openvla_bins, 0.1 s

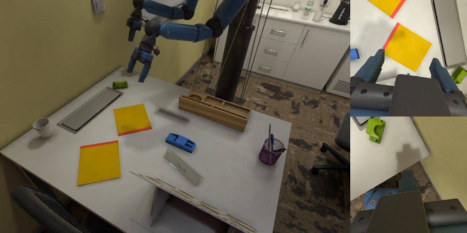R -293 -510 1405, -32 84 45, -66 -53 52, 0. L -190 -200 1022, -41 84 36, -63 -54 55, 94. Base. Camera 1144, 3 -73 -68

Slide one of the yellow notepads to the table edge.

128 133 134 128 128 128 1 128 133 134 128 128 128 255 128 128 128
